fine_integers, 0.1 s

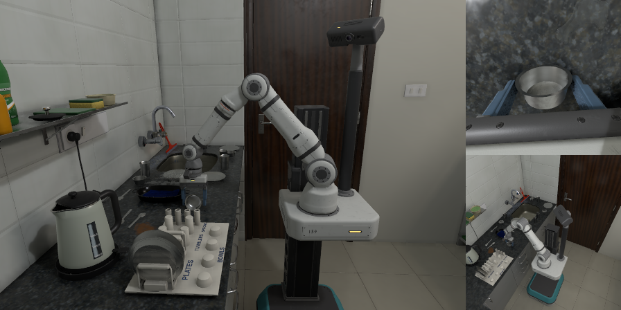R -10 -508 865, 10 -1 -99, -4 -100 0, 79. Base. Camera 1129 -304 1419, -96 -3 -29, -3 100 -2
-967,-50802,86527,31336,-663,1585,7864,0,0,0

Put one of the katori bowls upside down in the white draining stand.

-1181,-50819,86552,30797,-652,5876,7864,-9,-3,-3
